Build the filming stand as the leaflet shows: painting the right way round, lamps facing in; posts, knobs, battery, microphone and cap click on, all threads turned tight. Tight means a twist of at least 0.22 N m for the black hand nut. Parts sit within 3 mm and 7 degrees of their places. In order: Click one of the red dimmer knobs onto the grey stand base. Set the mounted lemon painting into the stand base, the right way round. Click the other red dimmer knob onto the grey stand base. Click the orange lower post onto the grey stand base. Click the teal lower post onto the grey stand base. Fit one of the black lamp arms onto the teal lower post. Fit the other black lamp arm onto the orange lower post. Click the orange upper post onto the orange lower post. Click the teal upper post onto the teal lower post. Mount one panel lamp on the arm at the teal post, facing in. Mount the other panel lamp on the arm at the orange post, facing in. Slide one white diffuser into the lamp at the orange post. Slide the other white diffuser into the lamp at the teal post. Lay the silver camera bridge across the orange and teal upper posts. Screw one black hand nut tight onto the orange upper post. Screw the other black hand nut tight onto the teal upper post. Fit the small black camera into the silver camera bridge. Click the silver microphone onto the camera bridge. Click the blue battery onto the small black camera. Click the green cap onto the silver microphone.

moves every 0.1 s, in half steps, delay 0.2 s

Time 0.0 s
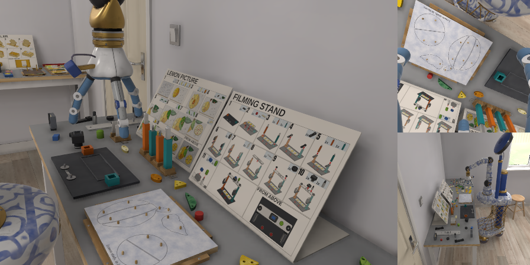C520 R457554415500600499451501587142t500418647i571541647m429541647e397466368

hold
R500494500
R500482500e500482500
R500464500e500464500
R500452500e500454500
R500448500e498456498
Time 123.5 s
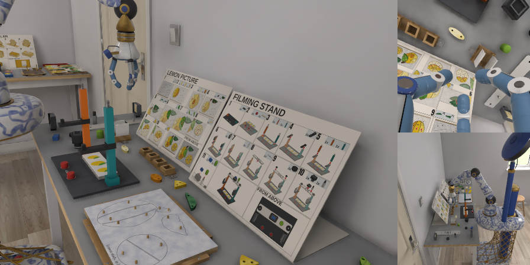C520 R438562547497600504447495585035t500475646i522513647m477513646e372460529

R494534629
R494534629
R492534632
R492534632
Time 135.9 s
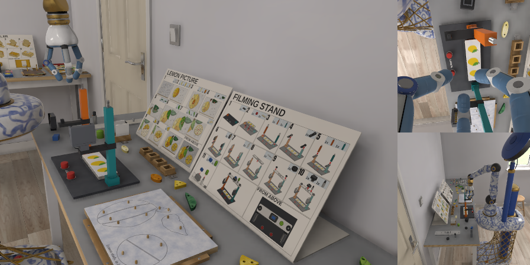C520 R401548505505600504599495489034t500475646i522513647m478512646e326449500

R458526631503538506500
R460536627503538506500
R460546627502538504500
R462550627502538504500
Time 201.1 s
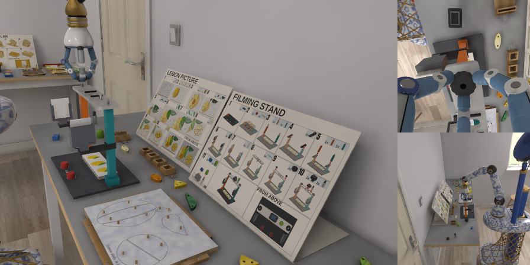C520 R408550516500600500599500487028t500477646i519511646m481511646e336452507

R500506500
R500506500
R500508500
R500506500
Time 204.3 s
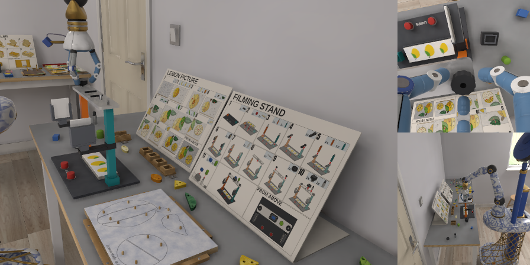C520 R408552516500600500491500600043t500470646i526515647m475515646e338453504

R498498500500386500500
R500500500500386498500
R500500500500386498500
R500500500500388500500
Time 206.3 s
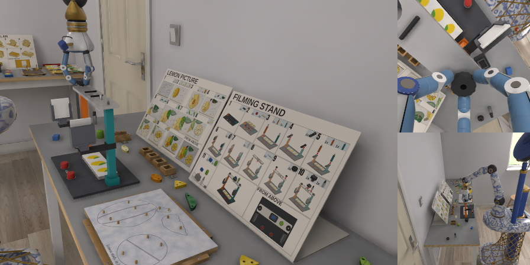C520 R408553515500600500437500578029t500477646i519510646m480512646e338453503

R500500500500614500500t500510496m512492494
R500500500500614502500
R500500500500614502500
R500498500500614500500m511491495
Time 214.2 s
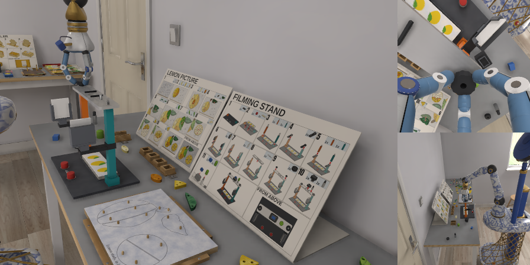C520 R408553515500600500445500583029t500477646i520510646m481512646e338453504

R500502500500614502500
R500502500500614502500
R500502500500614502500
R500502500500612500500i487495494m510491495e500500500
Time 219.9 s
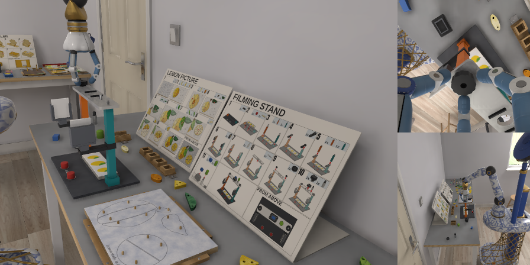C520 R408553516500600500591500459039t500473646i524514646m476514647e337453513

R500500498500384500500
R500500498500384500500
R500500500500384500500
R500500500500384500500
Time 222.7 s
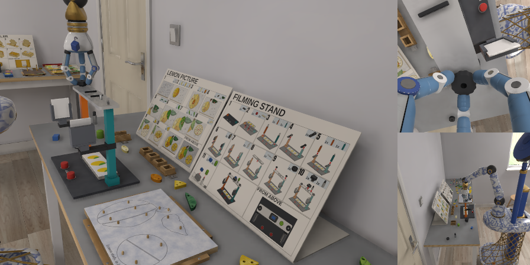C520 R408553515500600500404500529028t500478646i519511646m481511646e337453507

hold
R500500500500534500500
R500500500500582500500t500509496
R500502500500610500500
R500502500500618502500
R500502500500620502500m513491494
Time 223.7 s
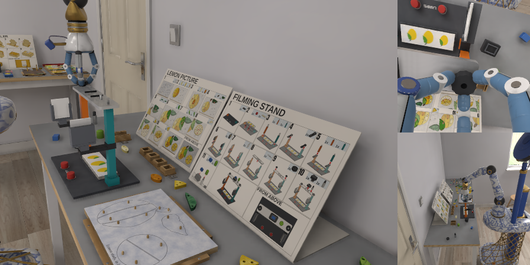C520 R408553515501600500497500600028t500478646i519511646m481511646e337453510

R500502500500618502500
R500502500500618500500
R500502500500618500500
R500502500500618500500
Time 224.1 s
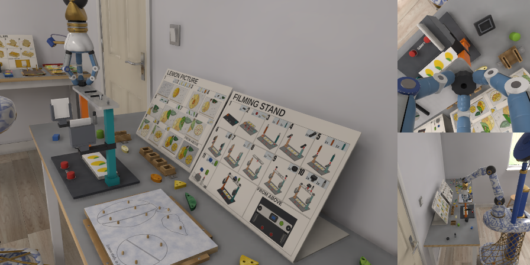C520 R408553515500600500575500567028t500478646i519511646m481511646e337453512

R500502500500618500500
R500502500502618500500i486494494
R500502500502618500500
R500502500500618500500
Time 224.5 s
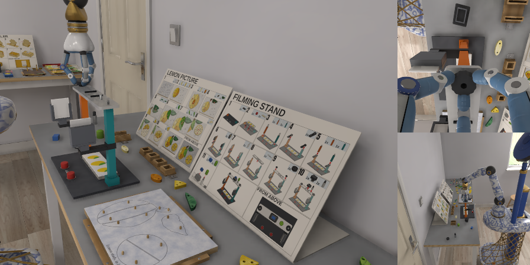C520 R408553515500600500599500486028t500478646i519510646m481511646e337453514

R500502502500618500500
R500502502500618500500
R500502500500618500500
R500502500500620498500
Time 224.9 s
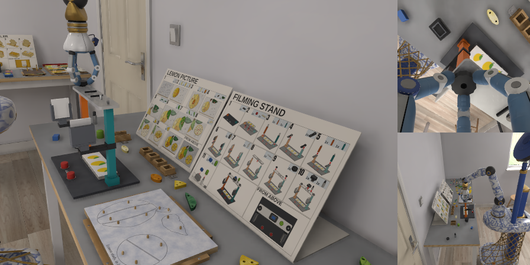C520 R408553516500600500554500416028t500478646i519511646m481511646e337454516

R502502500500618498500
R502500500500618500500
R502500500500618500500
R500502500500618498500
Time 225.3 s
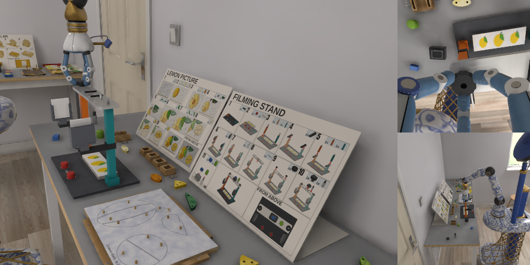C520 R408554516500600500470500405028t500478646i519511646m481511646e337454519

R500500500500618498500
R502500500502616498500
R502502500502614500500e500510538
R500500500500586500500e501514548
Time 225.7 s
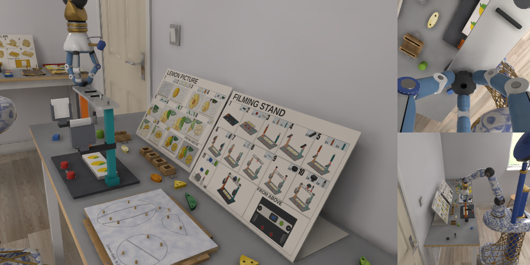C520 R408554516500600500408500461028t500478646i519511646m481511646e336455523

R502500500498540500500
R502500500
hold
Rm512492494
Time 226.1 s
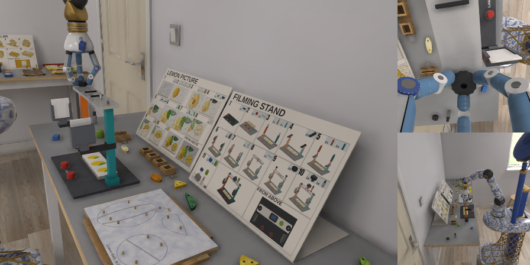C520 R408554516500600500400500509028t500478646i519511646m481511646e336457529

Rt500504499i494497498m506496498
Rt500499500i500500501m500500501
Ri501500500m499500500
Rt500498500i501501500m499501500
Rt500498500i502501499m498501499
Rt500497500i502501499m498501499
Ri502501499m498501499
Rt500499500
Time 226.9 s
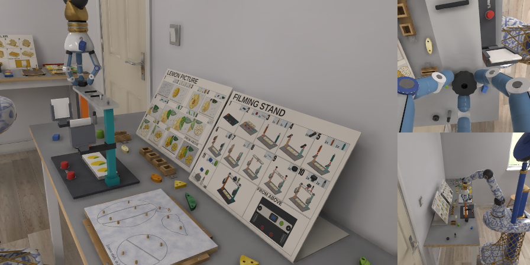C520 R408554516500600500400500509035t500474646i522513646m478513646e337457529

Rt500499500i502501500m498501500
Ri501501501
hold
R500498500t500499501e499502508
R500498500500472500500e497502508
R500498500500428500500
R500498498500398500500
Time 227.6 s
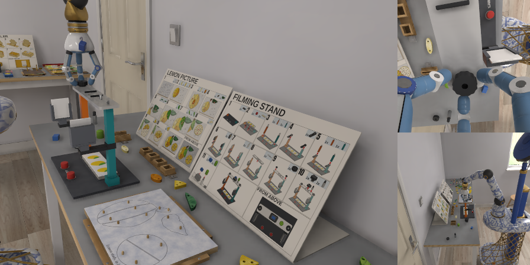C520 R408554516500600500400500507039t500473647i524514647m476514646e336457530

R500500498500388500500
R498500500498388500500
R498500500498388500500
R500500500500386500500
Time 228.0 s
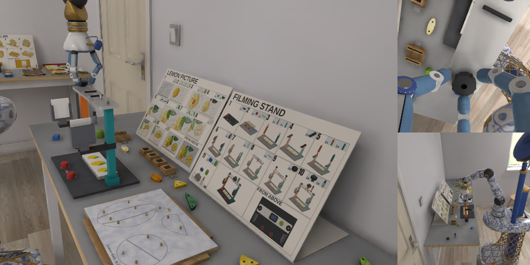C520 R408554515500600500421500438039t500472647i524514647m476514646e336455524

R500500500500386500500
R500500500498388500500
R500500500498388502500
R500500500500388502500
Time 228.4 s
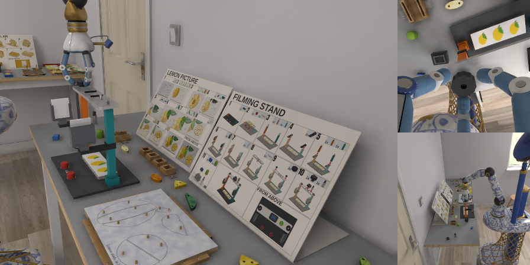C520 R408554516501600500492500400039t500472647i524514647m476514646e336454519

R500500498500388500500
R500500500500388500500
R500500500500388500500
R500500500500388500500
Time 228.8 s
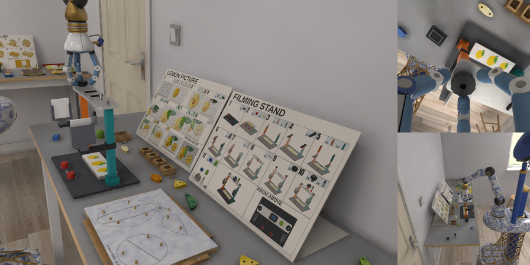C520 R408553515501600500568500427039t500472647i524514647m476514646e337454516

R498498498500386500500
R500498500498388500500
R500500500498388500500
R500500500500388500500
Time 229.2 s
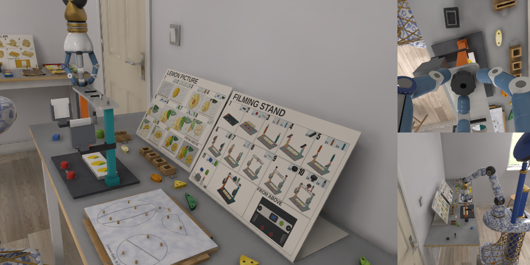C520 R408553515501600500600499501039t500472647i524514647m476514646e336453514

R500500498500386500500
R500500498498388500500
R500500500498388500500
R500500500500388500500
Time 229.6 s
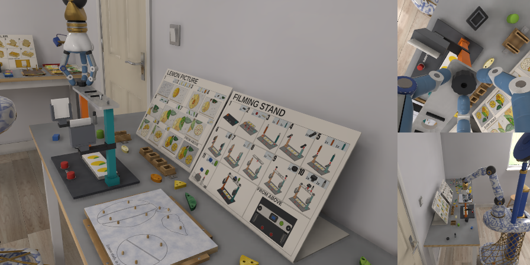C520 R408553515501600500567499574039t500472647i524514647m476514646e337453511

R500500500500386500500
R500500500500388500500
R500500500500388500500
R500500500500388500500
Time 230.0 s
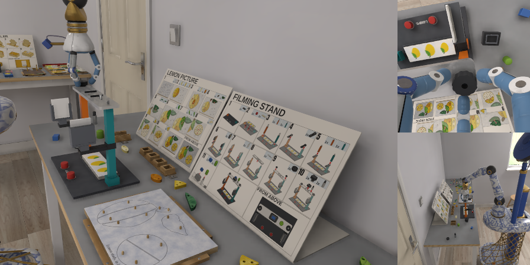C520 R408553515500600500491500600039t500472647i524514647m476514646e337453509

R500498500500388498500
R500498500500416498500
R500500500500462500500
hold
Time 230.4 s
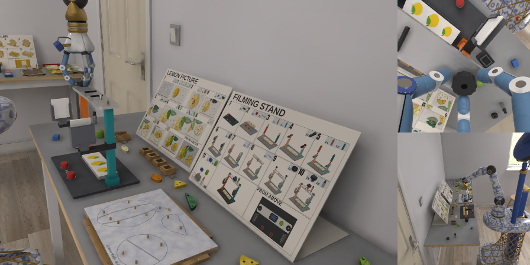C520 R408553515500600500422500562039t500472647i524514647m476514646e337453508

hold
Rt500502500i499499500
Rt500506500i496497500m503498501
R500498500
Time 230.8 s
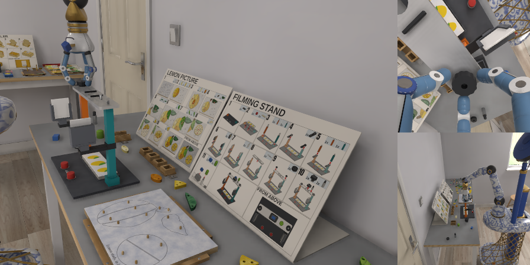C520 R408553515500600500417500555039t500473647i524514647m476514646e338453508

Rt500506500i495497500m504498501
Rt500506500i495497500m505497500
Rt500501499i499500499m506497499
Rt500504498i496497498m504497498
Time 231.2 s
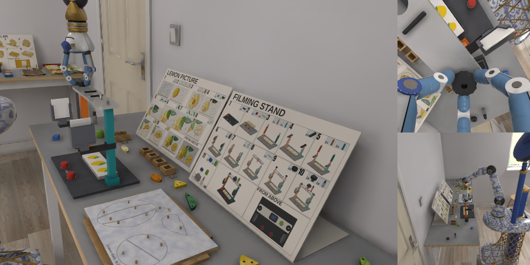C520 R408553515500600500417500556030t500478648i520512647m480512648e337453508

Rt500508496i490494495m509495495
Rt500510496i488493495m510494495
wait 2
R500500500500528500500
R500500500500572500500
R498500500500602500500
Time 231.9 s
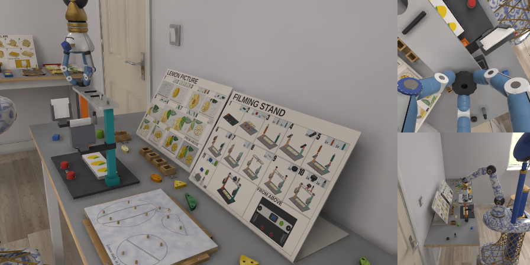C520 R408553515500600500421500562028t500479647i520511647m481511647e338453508

R500502500500612500500t500510496i488493495m511493495e498500516
R500502500500612500500t500511495i486493494m512492494
R500502500500612502500t500512495i485492493m514491493
R500502500500612502500m513491493
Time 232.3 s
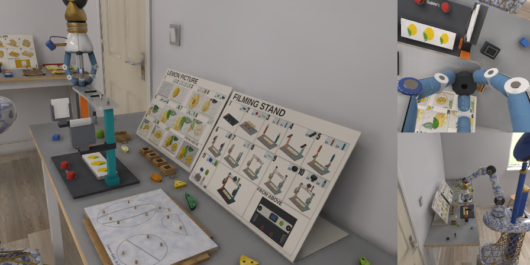C520 R408553515501600500487500599028t500479647i520511647m481511647e337453511

R500502500500612500500
R500500500500612500500
R500500500500614500500
R500502500500612500500
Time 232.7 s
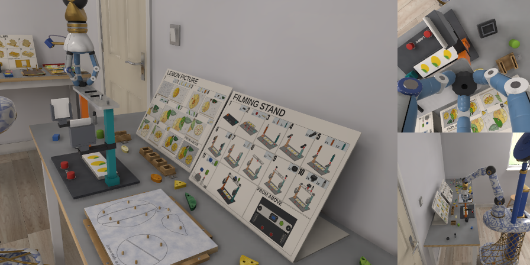C520 R408554515500600500564500577027t500479647i520511647m481511646e337453512

R500502500502612500500
R500500500502612500500
R502500500500614500500
R502502500500612500500
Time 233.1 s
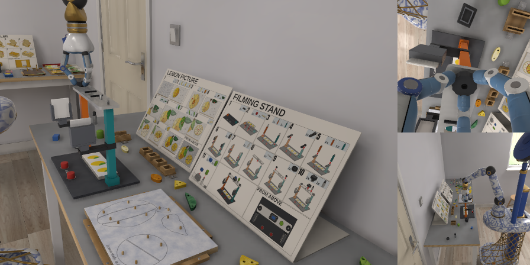C520 R408554515500600500600500505027t500479647i520511647m481511646e337453514

R500500500500614500500
R500500500500612500500
R502500500500612500500
R502500500500612498500
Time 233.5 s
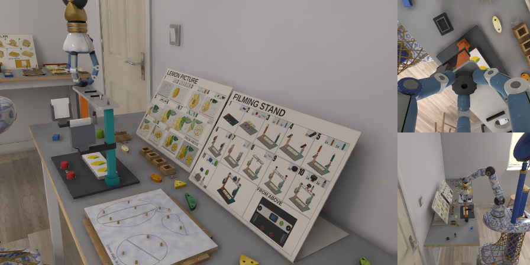C520 R408554516500600500571500430027t500479647i520511647m481511646e337454517

R502500500502612498500
R500500500502612498500
R500500498500614500500
R500500500500612500500
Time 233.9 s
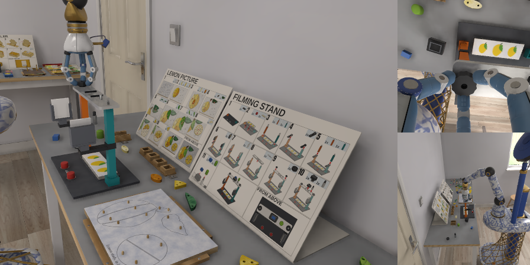C520 R408554516501600500497500400027t500479647i519511647m481511646e336454519

R502500500500612500500
R500500498502612500500
R500500498502612498500
R500500500500612498500
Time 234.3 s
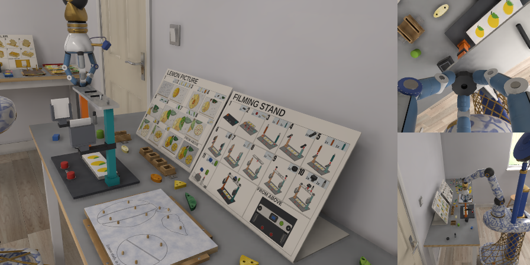C520 R408554516500600500424500434027t500479647i519511647m481511646e336455524

R500500500500612500500e502512540
R502498500500584500500
R500498500500540500500
Rt500511496i487493494m511493495
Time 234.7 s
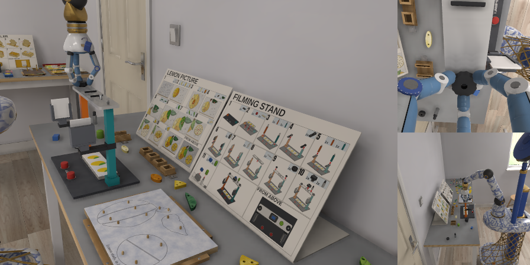C520 R408554516500600500400500503027t500479647i519511647m481511646e336457530

Rt500509496i490494495m509494496
Rt500509497m508494497
Rt500504498i495497498m504497498
Rt500500499i499500500m501500500
Rt500499500i501500500m499500500
Rt500499500i501501500m499501500
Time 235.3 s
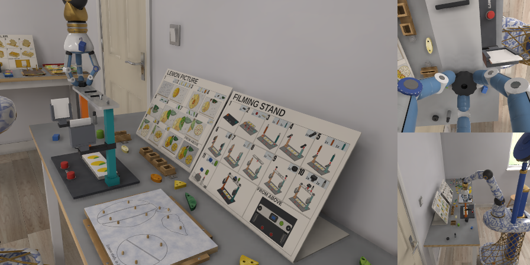C520 R408554516500600500400500508030t500477647i520512647m479512647e336457531

Rt500498500i502501500m498501500
Rt500497500i503502500m497502500
Rt500495500i504502500m496502500
Ri502501500m498501500
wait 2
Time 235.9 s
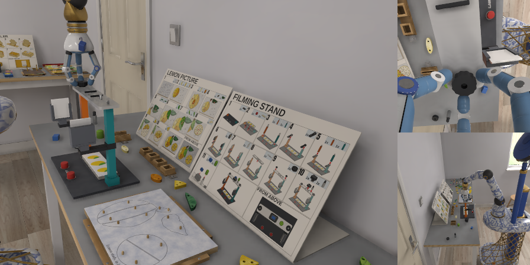C520 R408554516500600500400500508040t500472647i524514647m476514647e336457530

Re501504510
hold
R500498500500470500500e501504508
R500498500500426500500
R500498500498398500500
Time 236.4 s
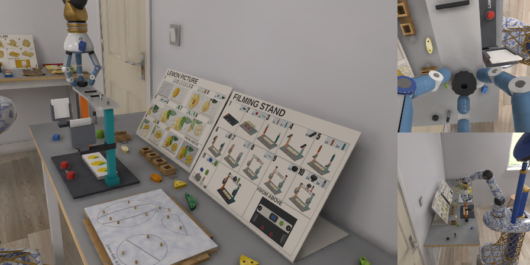C520 R408554516500600500400500506040t500472647i524514647m476514647e336458532

R500498500498390502500
R500500500498388502500
R500500500500388500500
R498500500500388500500
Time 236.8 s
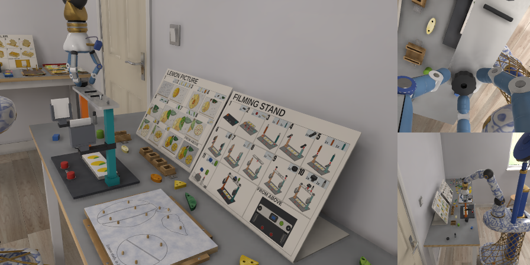C520 R408554516500600500422500437040t500472647i524514647m476514647e336456526

R498500500500388500500
R500500500500388500500
R500500498500388500500
R500500498498386500500
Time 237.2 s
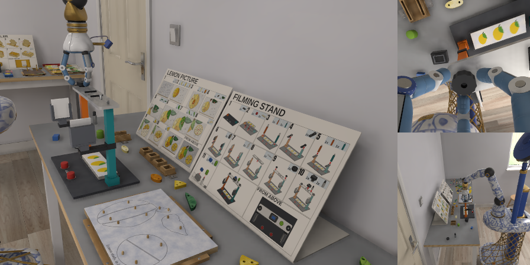C520 R408554516500600500493500400040t500472647i524514647m476514647e336454521

R500500500498388500500
R500500500500390502500
R500500500500388502500
R500500500500388500500
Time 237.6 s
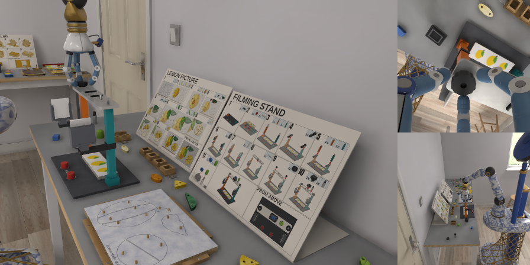C520 R408554516501600500569499427040t500472647i524514647m476514647e337454517

R500500500500388500500
R500500500500388500500
R500500500500388500500
R500498500498388500500
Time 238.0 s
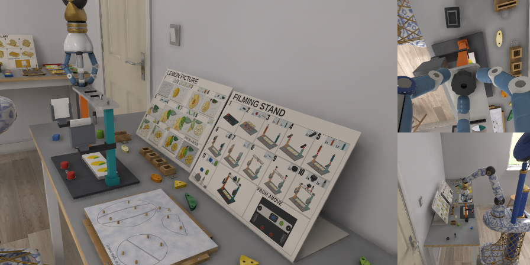C520 R408554515500600500600500501040t500472647i524514647m476514647e337453514

R500498500498388500500
R500500500500388500500
R500500500500388500500
R500500500500388500500
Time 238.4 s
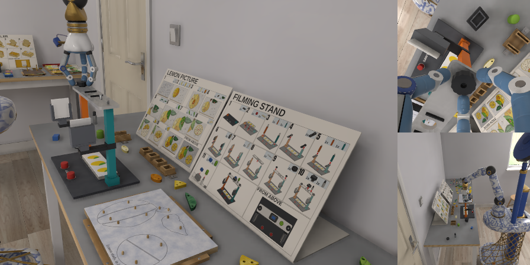C520 R408553515500600500567500575040t500472647i524514647m476514647e337453512

R500500500500388500500
R500500498500388500500
R500500498500388500500
R500500500500416500500
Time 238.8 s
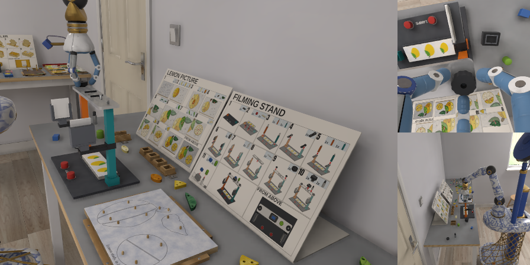C520 R408554515500600500491500600040t500472647i524514647m476514647e337453510

R500500502500460500500
hold
hold
Rt500502500i499499500m501500500
